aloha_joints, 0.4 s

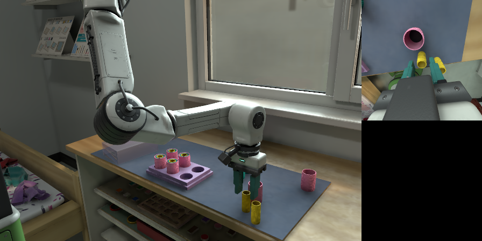R joints -48 -42 62 108 36 -86 -10, 505 -335 73, 0 0 -100, 0 -100 0, 40. Torso joints 600. Base. Camera -179 -735 549, 69 65 -31, 67 -74 -5
[-0.838, -0.730, 1.081, 1.877, 0.634, -1.498, -0.166, 0.43, 0.600, 0.000, 0.000, 0.000]

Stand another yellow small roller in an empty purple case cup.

[-0.842, -0.717, 1.069, 1.839, 0.620, -1.465, -0.174, 0.24, 0.600, 0.000, 0.000, 0.000]
